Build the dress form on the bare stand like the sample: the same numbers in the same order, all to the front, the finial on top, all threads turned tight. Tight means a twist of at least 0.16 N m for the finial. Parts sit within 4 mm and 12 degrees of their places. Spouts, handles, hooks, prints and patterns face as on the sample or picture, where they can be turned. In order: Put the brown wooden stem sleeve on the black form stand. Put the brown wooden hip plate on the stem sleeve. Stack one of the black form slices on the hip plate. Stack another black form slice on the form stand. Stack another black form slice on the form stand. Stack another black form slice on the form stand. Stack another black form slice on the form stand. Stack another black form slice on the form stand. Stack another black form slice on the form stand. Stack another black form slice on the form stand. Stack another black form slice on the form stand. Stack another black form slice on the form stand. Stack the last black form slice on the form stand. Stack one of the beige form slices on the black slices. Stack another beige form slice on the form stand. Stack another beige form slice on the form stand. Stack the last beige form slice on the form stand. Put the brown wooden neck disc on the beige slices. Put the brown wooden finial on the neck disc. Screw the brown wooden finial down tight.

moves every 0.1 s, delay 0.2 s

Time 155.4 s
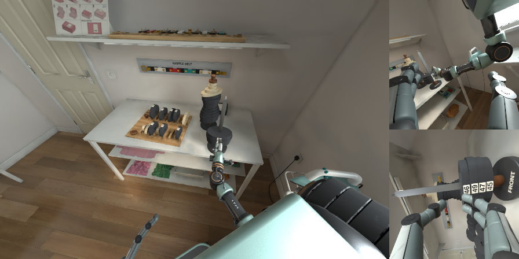C543 R539646380519502598488599501029t500477645i512523647m488523647e562633252 L482618262583494556553540425126t500575645i512426647m488426647e462611156 E474543

R492482513499503519500
R491485514499502519500
R490489515498502519500
R490492516497502518500
R488494517497502518500
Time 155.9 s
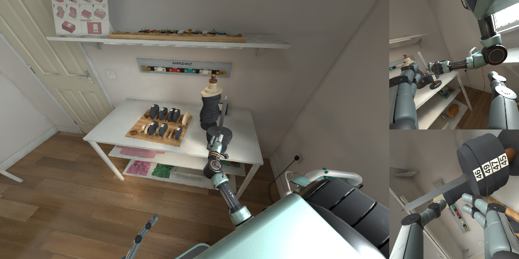C543 R535636386523510597456590501029t500477645i512523647m488523647e557634257 L482618262583495556553540425126t500575645i512426647m488426647e463611156 E474543

R487497517496502518500
R485499518495502519500
R484500517494502518500
R482501518494503518500
R481503518493503517500
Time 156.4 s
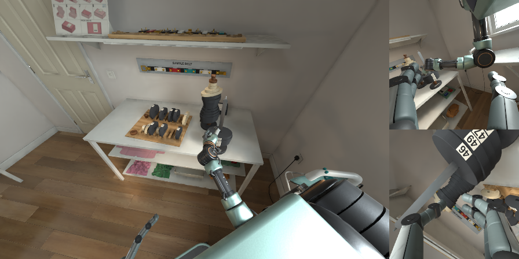C543 R528635395521524595429570498029t500477645i512523647m488523647e550634268 L482618262583495556553540425126t500575645i512426647m488426647e463611156 E474543

R480504517492502517500
R480504516492503517500
R480505516491504516500
R479506515490504515500
R478506514490504516500
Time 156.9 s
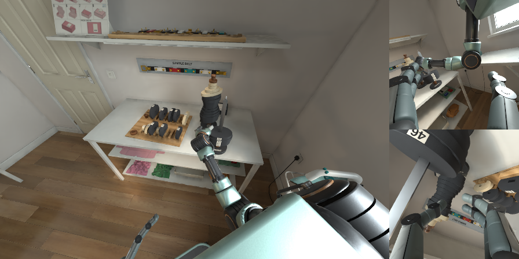C543 R517638404516542589410544495029t500477645i512523647m488523647e543631281 L482618262583495556553540425126t500575645i512426647m488426647e463611156 E474543

R478507513489505515500
R479507511488506514500
R479506509488506513500
R480507506488507512500
R481506505487508511500
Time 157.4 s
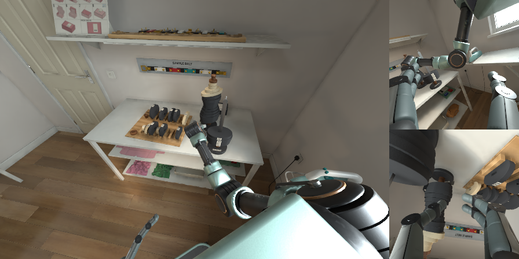C543 R506643411510563577402517498029t500477645i512523647m488523647e535624295 L482618262583495556553540425126t500575645i512426647m488426647e463611156 E474543

R483506503487508509500
R486505501488508507500
R491505498490507505500
R494502498493505503500
R498500498497503502500
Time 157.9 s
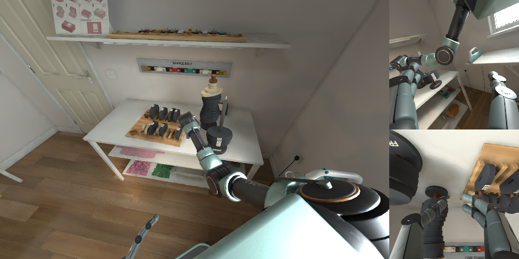C543 R497647413508579560401502511029t500477645i512523647m488523647e528615307 L482618262583495556553540425126t500575645i512426647m488426647e463611156 E474543

R500499499499501501500
hold
hold
hold
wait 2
R501499499
